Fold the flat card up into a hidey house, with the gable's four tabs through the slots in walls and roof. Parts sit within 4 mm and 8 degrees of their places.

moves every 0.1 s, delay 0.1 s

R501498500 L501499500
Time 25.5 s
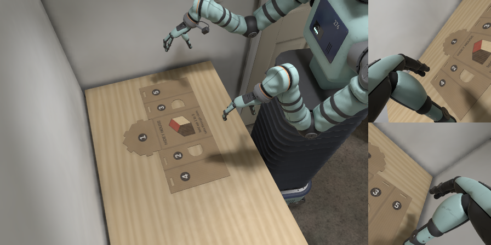C556 R490709485500600500401500484081t513490603i518589604m503590605e567706516 L544705397500600500599500516081t513510603i518411604m503411605e610720397

Lm500501500
Li498500500m500516499
Li497500500m500537488
Li496500500m501547468
Li497500500m502535463
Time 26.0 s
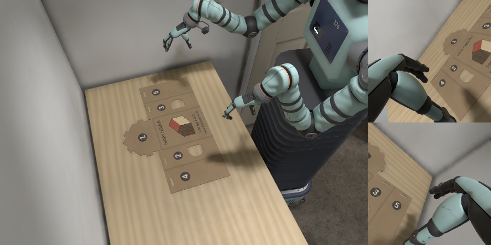C556 R490709485500600500401500484081t513490603i518589604m503590605e567706516 L544705397500600500599500516073t513510603i516411604m503439599e610720397

Lm501515473
hold
Lm500501494
hold
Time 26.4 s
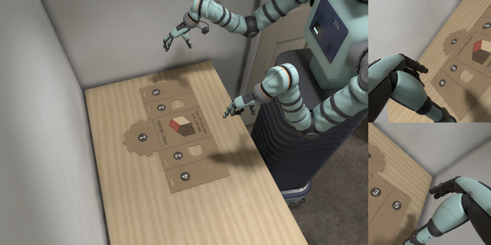C556 R490709485500600500401500484081t513490603i518589604m503590605e567706516 L544705397500600500599500516061t513510603i513411604m505463566e610720397

Rm500499500
Ri498500500m500484499
Ri496500500m500463488
Ri496500500m501453468
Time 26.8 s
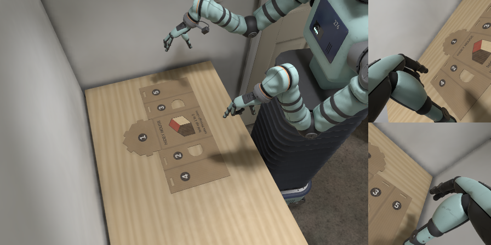C556 R490709485500600500401500484081t513490603i517589604m503579605e567706516 L544705397500600500599500516061t513511603i513411604m505464563e610720397

Ri497500500m502465463
Rm501485473
hold
Rm500499494
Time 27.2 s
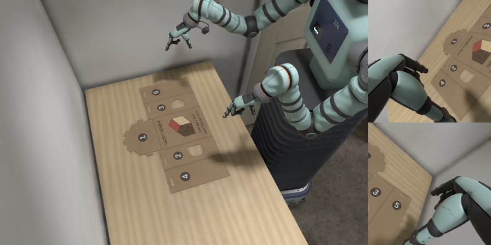C556 R490709485500600500401500484061t513490603i513589604m505537567e567706516 L544705397500600500599500516061t513511603i513411604m505464563e610720397

hold
B500505503
B500517512
B499532523
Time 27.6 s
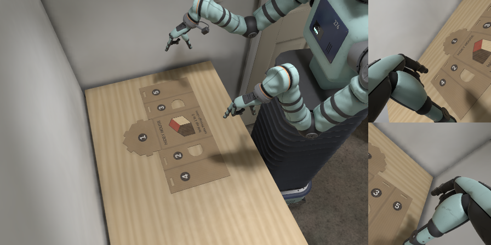C556 R489709483500600500401500483061t513489603i513589604m505536563e567706515 L545705396500600499599500516061t513511603i513411604m505464563e610720397

B498544532
B498551538
B498553539
B499548535
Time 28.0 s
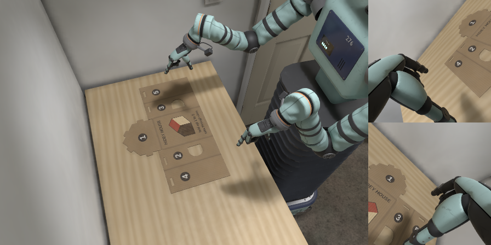C556 R492709447500600501404500473061t513489603i513589604m505536563e565706491 L556705366500600500596500526061t513511603i513411604m505464563e619720377

B499538527
B499523517
hold
hold
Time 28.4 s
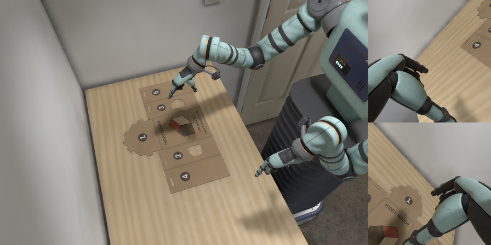C556 R496709423500600501406500467061t513489603i513589604m505536563e565706470 L565705346500600501594500533061t513511603i513411604m505464563e628720361

hold
hold
hold
hold
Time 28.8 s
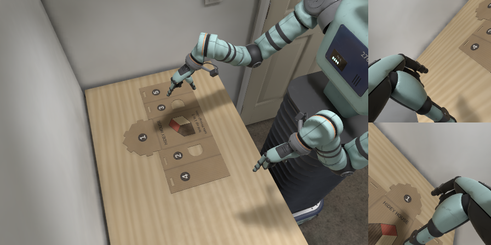C556 R494709426500600500406500467061t513489603i513589604m505536563e565706470 L564705350501600499594500533061t513511603i513411604m505464563e629720360

hold
hold
hold
hold
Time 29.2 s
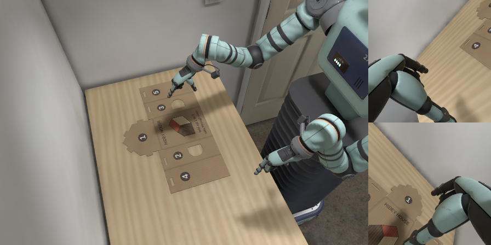C556 R495709424500600501406500467061t513489603i513589604m505536563e565706469 L565705348500600500594500533061t513511603i513411604m505464563e629720360

L501499501
R501503499e501505497 L501504499e500505491
R502510498e501513495 L502510498e500512483
R502516499e501521494 L502516498e498519485
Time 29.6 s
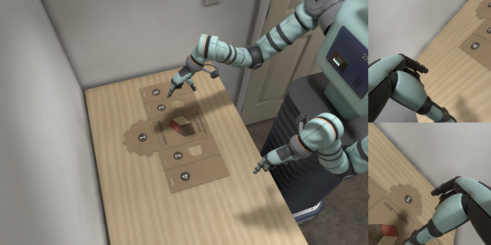C556 R495711425500600500406500467061t513489603i513589604m505536563e565707469 L564707349500600500594500533061t513511603i513411604m505464563e629721359

R501521500e501525494 L501521499e499522491
R500526500e502526495 L500526501e503524491
R500524501e501525495 L500524501e502523491
R501520501e500524495 L501520500e498522493
